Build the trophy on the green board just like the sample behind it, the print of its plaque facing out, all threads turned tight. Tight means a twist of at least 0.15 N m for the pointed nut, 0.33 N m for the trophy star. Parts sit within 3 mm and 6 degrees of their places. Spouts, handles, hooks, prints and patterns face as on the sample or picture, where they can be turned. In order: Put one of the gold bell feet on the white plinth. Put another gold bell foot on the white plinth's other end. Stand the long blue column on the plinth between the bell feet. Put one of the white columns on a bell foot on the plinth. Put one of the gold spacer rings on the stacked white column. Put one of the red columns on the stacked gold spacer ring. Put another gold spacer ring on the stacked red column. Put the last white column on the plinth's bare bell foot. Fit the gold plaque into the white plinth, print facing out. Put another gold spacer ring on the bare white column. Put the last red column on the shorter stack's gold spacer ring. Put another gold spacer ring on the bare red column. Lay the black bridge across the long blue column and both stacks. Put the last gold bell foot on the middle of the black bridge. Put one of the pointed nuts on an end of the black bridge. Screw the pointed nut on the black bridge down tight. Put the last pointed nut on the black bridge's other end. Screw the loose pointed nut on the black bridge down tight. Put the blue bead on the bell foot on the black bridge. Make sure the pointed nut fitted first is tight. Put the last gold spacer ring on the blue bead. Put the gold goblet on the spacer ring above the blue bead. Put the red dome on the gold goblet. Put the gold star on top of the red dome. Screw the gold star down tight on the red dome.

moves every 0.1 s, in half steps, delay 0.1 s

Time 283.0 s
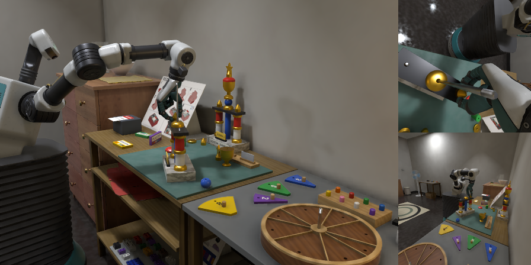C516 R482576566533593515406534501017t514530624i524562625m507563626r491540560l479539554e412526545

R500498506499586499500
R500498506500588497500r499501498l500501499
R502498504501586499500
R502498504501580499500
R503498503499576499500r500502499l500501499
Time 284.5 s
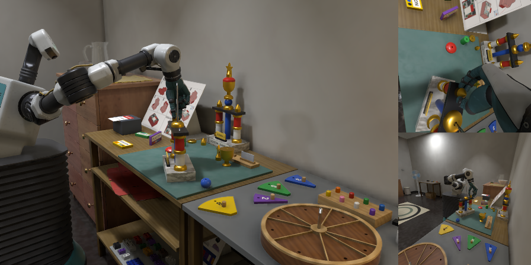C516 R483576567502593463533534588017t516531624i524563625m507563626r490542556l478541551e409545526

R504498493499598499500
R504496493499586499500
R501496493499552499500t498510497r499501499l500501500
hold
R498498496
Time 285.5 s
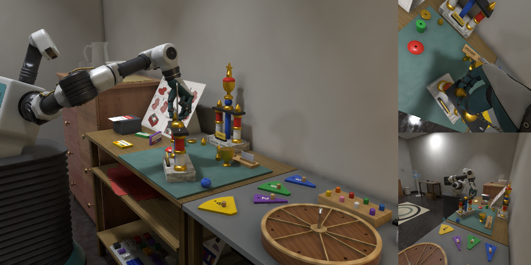C516 R483576566474593473587534536017t516531624i524563625m506561625r489543556l478542551e409544527

R500496489497600500500
R500496489499596499500
R497496489499588499500
R497496492499560499500
hold
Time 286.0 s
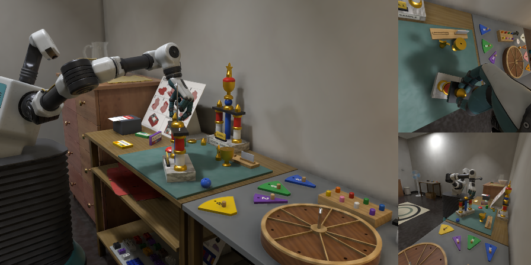C516 R483576566463593497589534470017t516530624i524563625m506561625r489543556l478542551e409535532

Rt497512497m500496499
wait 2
Rt498507498i499497499m500498499
Rt500501500i500499500m500499500
Rt500498500i500502500m500502500
Rt500496500i500504500m500504500
Rt499495500i500506500m500508500r500499501l500499501
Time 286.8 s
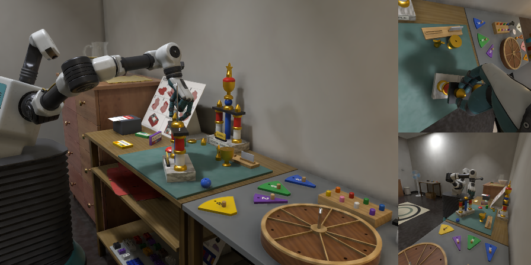C516 R483576565463593497588534467021t516527624i524565625m506562625r489543556l478542551e409535532

Rt499495500i499506500m500507500r500499502l500500503
Rt500498500i499504500r500498506l500499504
Rr500499504l501498506
R497496500500492500500t500501500m501501500
R496496502500466500500r501498503l501500502
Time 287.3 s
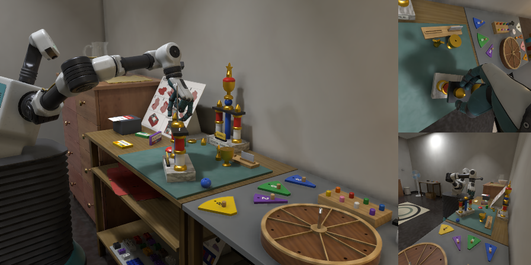C516 R483576565463593496589534468031t515523624i523569625m506569625r490541561l478540557e409535532

R496496504500436500500i500502500r501498503l501500502
R495496506500408500500
R493496507500392500500i501501501r500500502
R493498507500384500500l500499501
R492498506500382500500r500501501
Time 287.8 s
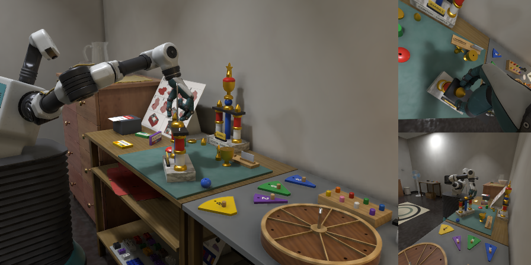C516 R483576566475593472587534537031t515524624i524570626m507570625r491539565l479539559e409543527

R490498505500382500500
R489498503500384500500i500501500r500501501
R489498500500386500500
R490498499500388500500
R489498498500392500500
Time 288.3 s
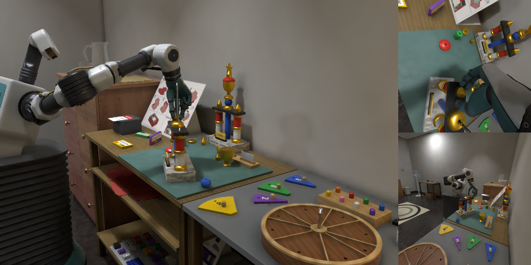C516 R483576566509593464518534592030t515524624i524569625m507570625r491540566l479539560e408543526

R490496496500394500500
R490496496500396500500
R493496496500396500500
R491498495500394500500i500502500
R494498495500404500500
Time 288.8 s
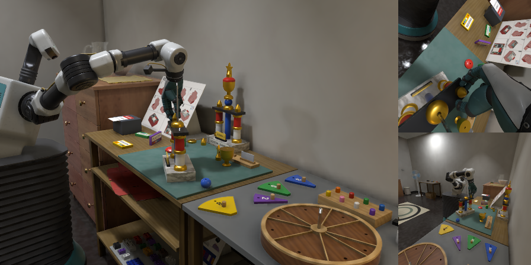C516 R482576566533593484440534572031t515524624i524570625m507570625r491540566l479539560e409531535

R494498497500438500500
Ri501501500
hold
hold
R497496494500458500500
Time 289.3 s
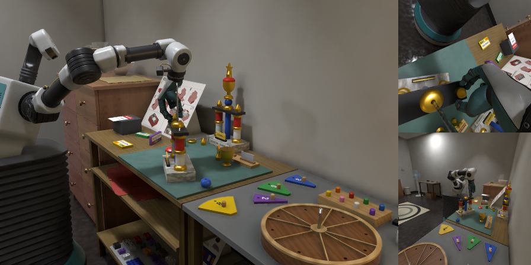C516 R482576566536593493423534554031t515524624i524570625m507570625r491540566l479539560e410529539

R496496493500416500500
R496498493500396500500
R497498494500404500500i499500500
R497498494500438500500
R497496497500472500500
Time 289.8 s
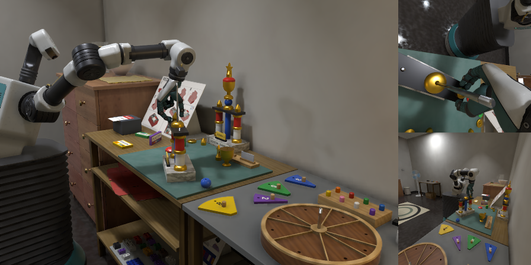C516 R482576566532593518406534492031t515524624i523570625m507570625r491540566l479539560e412526547

hold
hold
Rt500504500i500496500m500495500
hold
Rt500504500i500496500m500495500
Rt500504500i500496500m500495500
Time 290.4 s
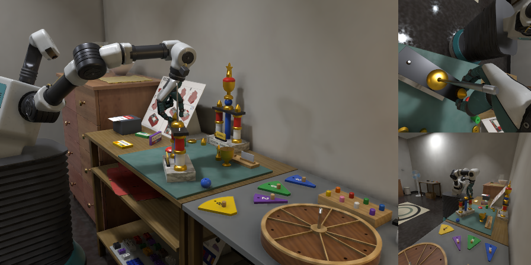C516 R482576566531593519406533490024t515527624i523567625m507565625r491540566l479539560e412525547

Rt500504500i500496500m500495500
R497498500t500504500i500496500m499500500
Rt500501500i500499500m500498499
Rt500505498i500498499m500496498r500500499l500500499
Rt501509497i499496498m500493497r500500497l501500497
Rt501512496i499494498m499492497
